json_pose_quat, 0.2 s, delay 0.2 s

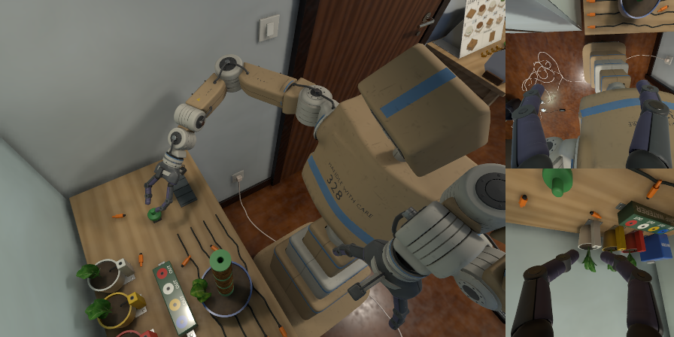R 546 -373 174, 68 32 -65, -37 93 7, 30, tips 0 -23 146, 0 23 147. L 262 159 458, 0 0 -100, 0 -100 0, 126, tips 0 75 146, 0 -74 147. Base. Camera 520 142 1003, -32 -47 -82, -85 52 4
{"right": {"position": [0.546, -0.373, 0.174], "rotation": [0.401, -0.159, 0.896, 0.109], "gripper": 0.030, "thumb": [0.000, -0.023, 0.146], "index": [0.000, 0.023, 0.147]}, "left": {"position": [0.262, 0.159, 0.458], "rotation": [0.001, -1.000, 0.000, 0.001], "gripper": 0.126, "thumb": [0.000, 0.075, 0.146], "index": [0.000, -0.074, 0.147]}, "base": [0.000, 0.000, 0.000]}

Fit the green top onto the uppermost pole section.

{"right": {"position": [0.537, -0.421, 0.111], "rotation": [0.346, -0.109, 0.931, 0.044], "thumb": [0.000, -0.024, 0.146], "index": [0.000, 0.022, 0.147]}}
